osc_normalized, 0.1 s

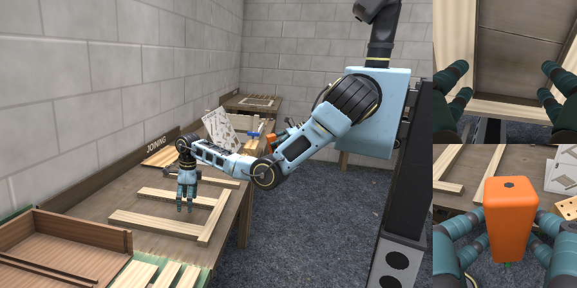R 435 -266 971, 70 43 -57, 53 -85 1, 34, tips 18 -23 128, 19 28 132, -19 28 132, -19 -22 129. L 545 238 859, 0 0 -100, 47 -88 0, 81, tips 19 49 131, 19 -48 131, -19 -49 131, -19 49 131. Base. Camera -29 952 1376, 52 -80 -31, -83 -55 4

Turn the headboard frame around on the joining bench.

[0.000, 0.000, 0.000, 0.000, 0.000, 0.000, 0.65, 0.000, 0.000, 0.000, 0.000, 0.000, 0.000, 0.000, 0.000, 0.000, 0.000, 0.000, 0.000, 0.000, 0.000, 0.000, 0.000, 0.000, 0.000, -0.45, 0.000, 0.000, 0.000, 0.000, 0.000, 0.000, 0.000, 0.000, 0.000, 0.000, 0.000, 0.000, 0.000, 0.000, 0.000]
